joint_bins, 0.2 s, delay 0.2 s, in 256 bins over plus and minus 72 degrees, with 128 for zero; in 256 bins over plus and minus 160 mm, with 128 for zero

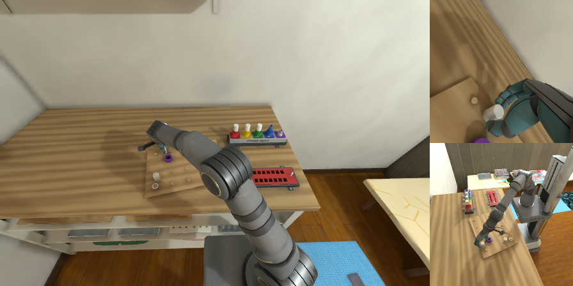R joints -41 40 2 71 -26 36 39, 524 382 37, 0 0 -100, 94 33 0, 31, tips 13 18 104, 20 61 105, 5 61 106. Torso joints 449. Base. Camera 20 157 583, 70 -2 -72, -3 -100 0

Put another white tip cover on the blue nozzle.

128 128 128 128 128 128 128 63 128 129 128 128 126 128 128 126 128 128 128 128 128
